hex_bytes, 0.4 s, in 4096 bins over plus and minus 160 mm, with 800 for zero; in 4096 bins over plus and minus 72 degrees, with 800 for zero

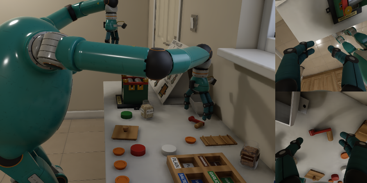R 245 406 987, 0 100 0, 51 0 -86, 100, tips 0 -59 146, 12 58 146, -12 58 147. L -134 223 1402, 0 100 0, -32 0 -95, 36, tips 0 27 145, 12 -26 147, -12 -26 146. Base. Camera 1284, 1 32 95, 100 -2 0

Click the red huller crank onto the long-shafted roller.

80A80D8377FC7FC7ED35F800800800800800800800800800800800800800800800B84800800800800800800800800800800800800
